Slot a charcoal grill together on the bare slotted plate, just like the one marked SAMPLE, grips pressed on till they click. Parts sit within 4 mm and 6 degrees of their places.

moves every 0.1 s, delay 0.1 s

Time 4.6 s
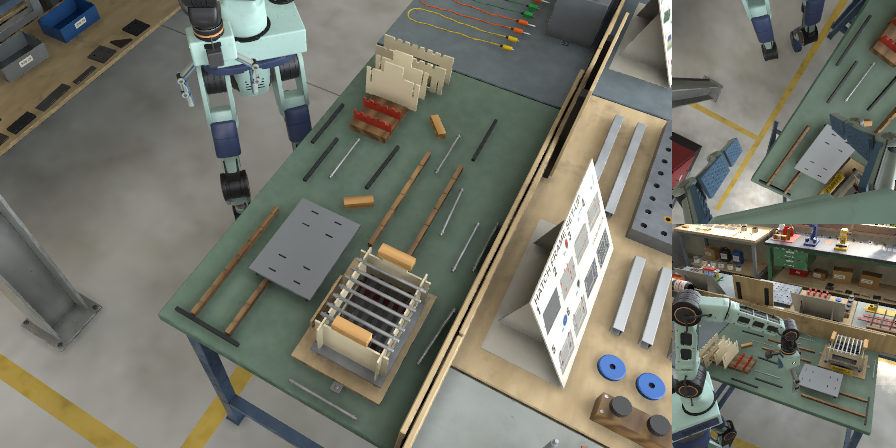C555 R435731506500600500596500528138e434630588

hold
B501499502
B502496507
B505491513
B507487520
B509483526
B512479532
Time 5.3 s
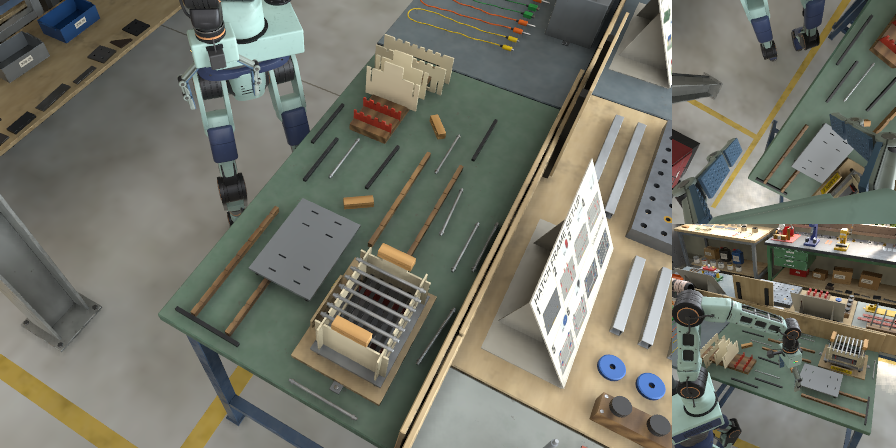C555 R436731502500600500594500533138e431630584

B514476538
B516473543
B518470547
B519468550
B520466554
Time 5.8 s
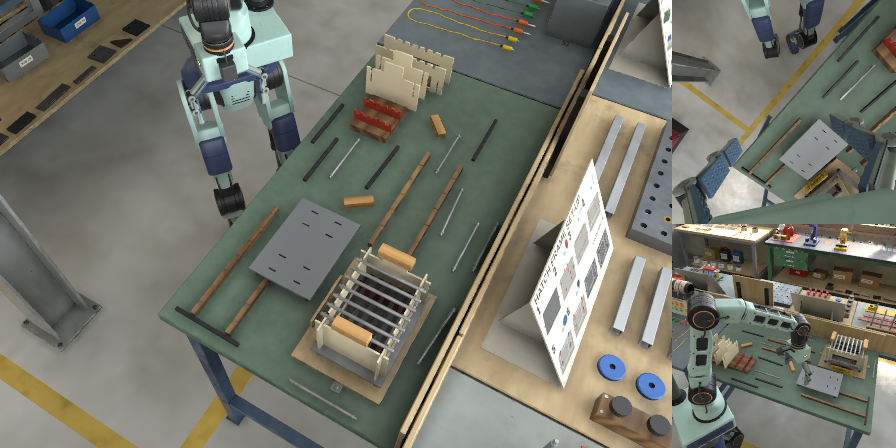C555 R443731492500600500588500547138e424630570

B521464556
B522464557
B522463558
B522463559
B522464558
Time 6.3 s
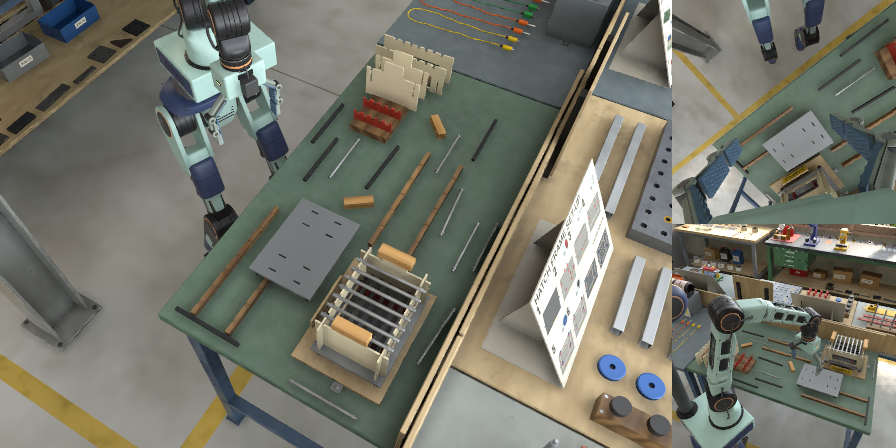C555 R454731479500600500576500565138e419630552

B522465556
B520467553
B519468551
B517470546
B516473541
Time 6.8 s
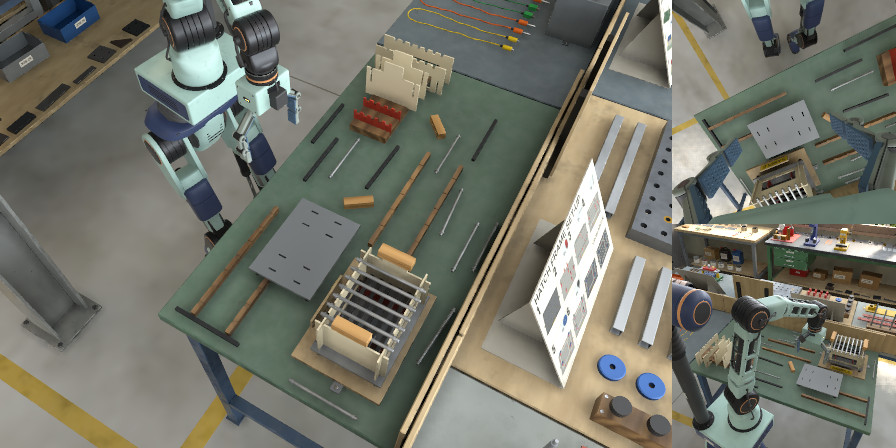C555 R467731470500600500561500579138e418630535

B514477537
B511480532
B509484526
B507488519
B505491513
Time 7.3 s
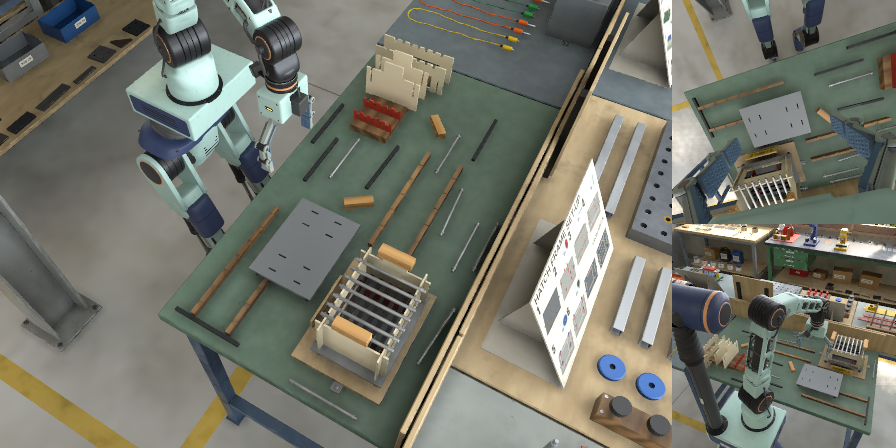C555 R476731466500600500551500586138e420630525

B502496506
hold
hold
hold
hold
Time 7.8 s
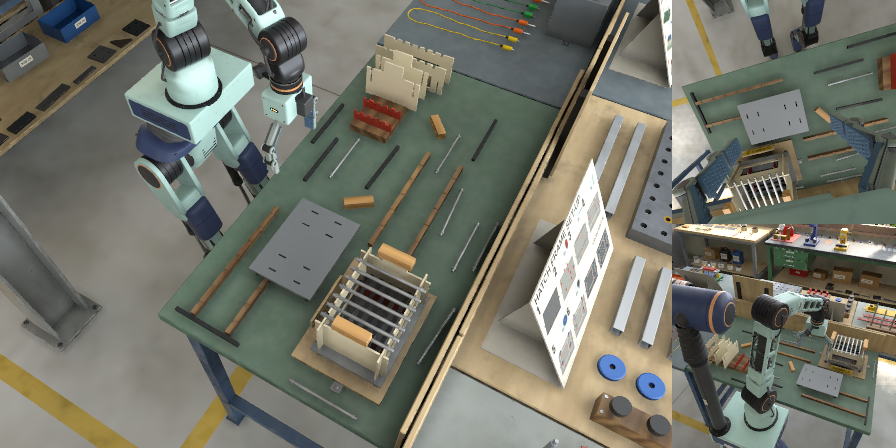C555 R477731465500600500550500587138e420630524

R502495498
R505492495500500500460
R512508486500500500460
R518528477500500500460
R522539473500500500460
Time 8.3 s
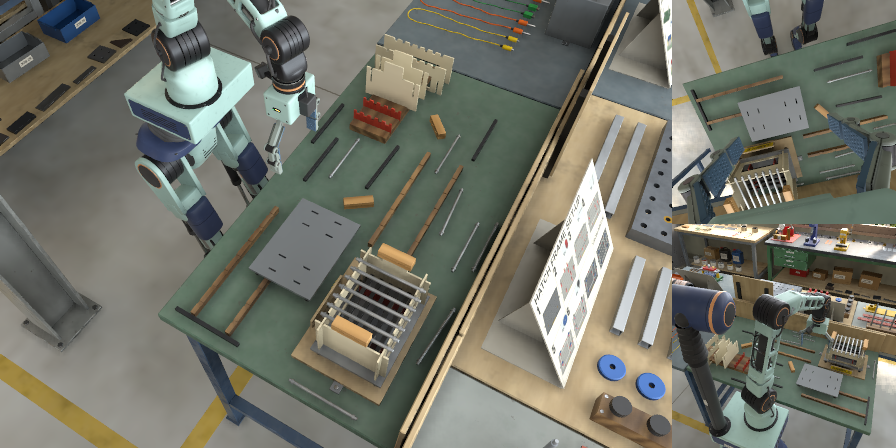C555 R481733461500600500550500587122e425632518

R523540473500500500460
R523540473499500500461
R523540472
R523539472
R523540472
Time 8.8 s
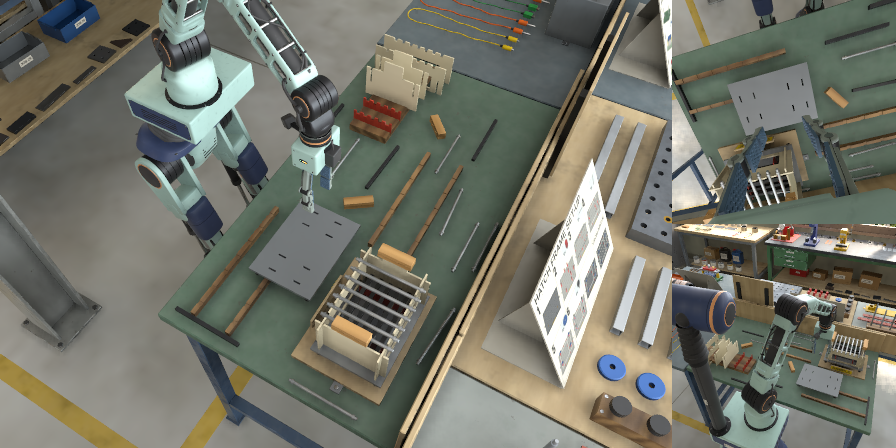C555 R493754447499600501550500587062e441644499

R523541473
R521541475
R517543479
R512544485
R507536491
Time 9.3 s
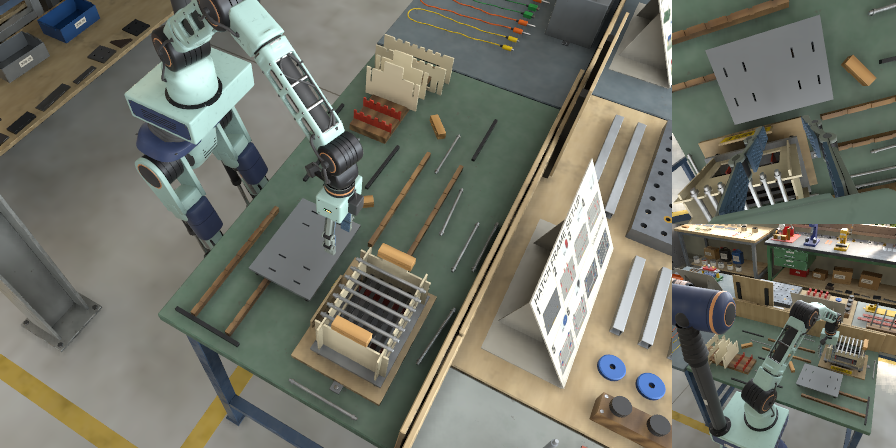C555 R504777434499600501550500587062e453661485

R502524496
R500511499
hold
R500500500
hold
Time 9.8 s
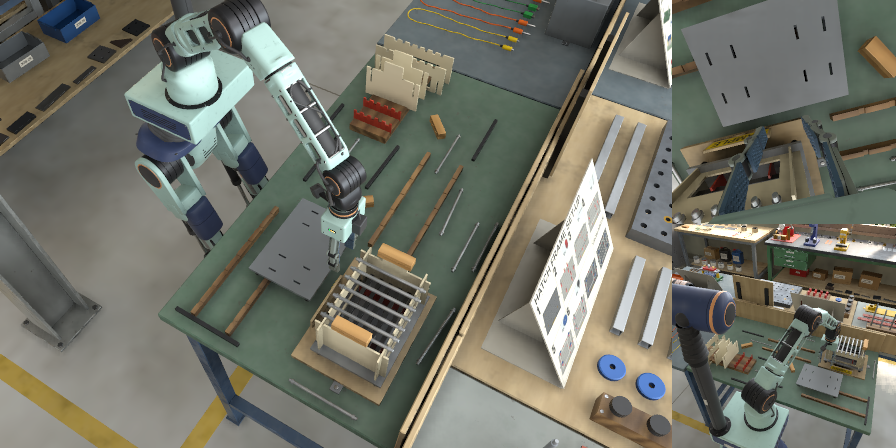C555 R505786432500600500550500587062e455664483

R500501501
R501507502
R501514503
R501519502
R500520501
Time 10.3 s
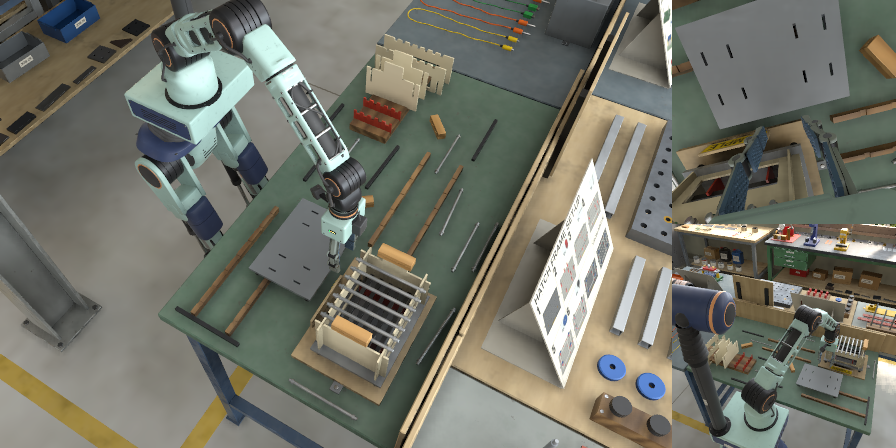C555 R505790433500600500550500587062e457667482

R498517501
R497513502
R495507503
R494502504
R493499505
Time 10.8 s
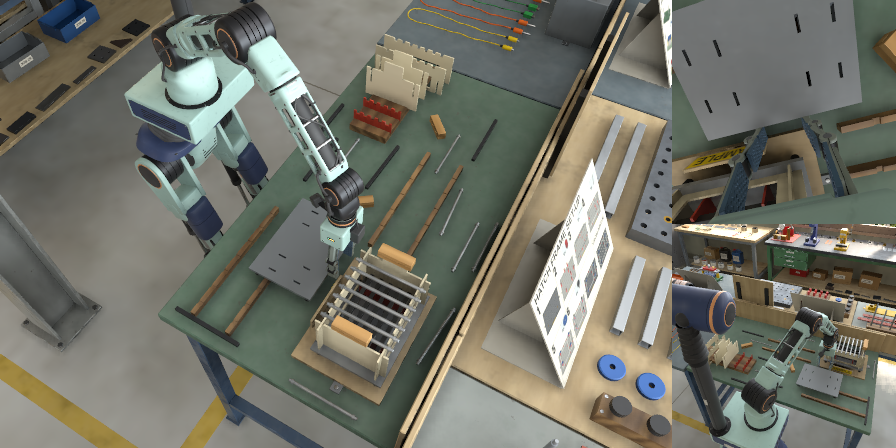C555 R504797434500600499550500587062e457668481

R490499506501500501500
R487500508
R484500509
R483500510
R484500509
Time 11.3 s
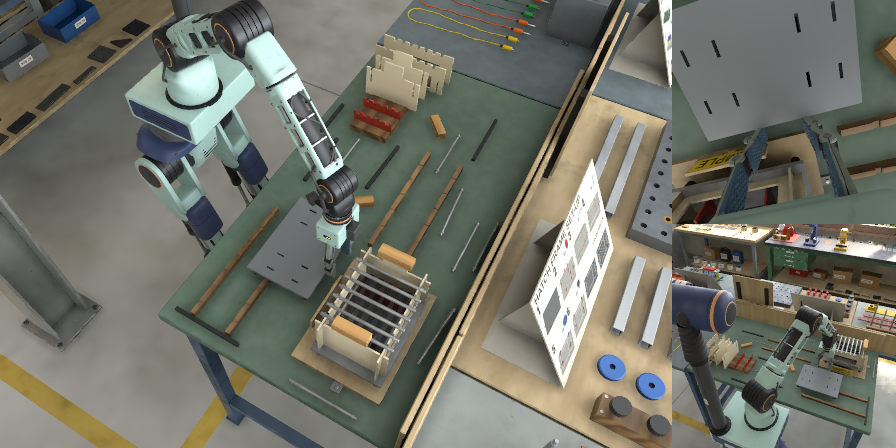C555 R502797436502600499550500587062e455666482

R485500508
R484500509
R485501508
hold
hold
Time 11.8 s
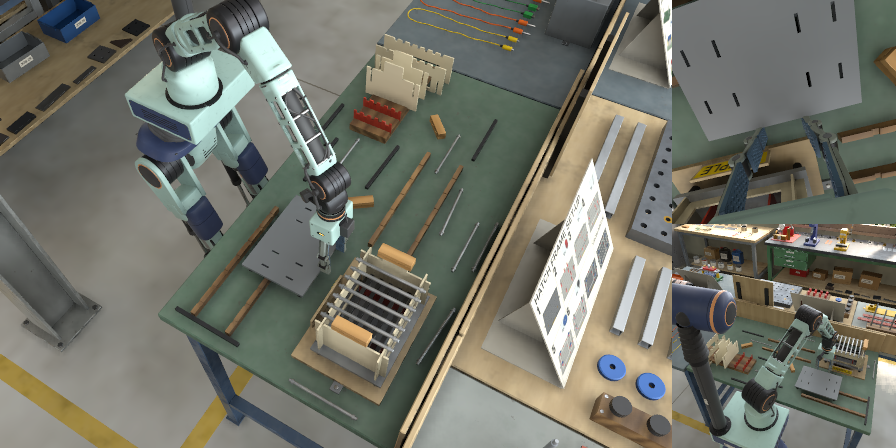C555 R499797437502600498550500586062e454664483

R491501505
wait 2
R495501503
R498501501
R501501499
R504500498
